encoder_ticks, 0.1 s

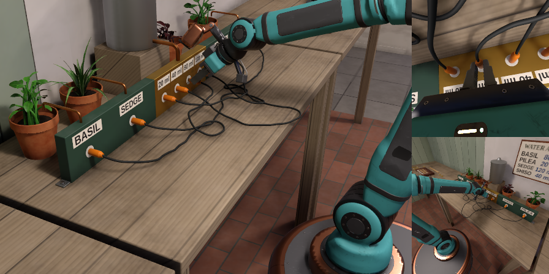R joints 9 -17 130 16 24 -21, 604 -62 55, 70 0 -71, 0 100 0, 14. Camera -23 1138 627, 39 -78 -49, -89 -45 1
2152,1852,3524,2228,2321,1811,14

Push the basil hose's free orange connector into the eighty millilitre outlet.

2151,1861,3522,2247,2301,1789,0
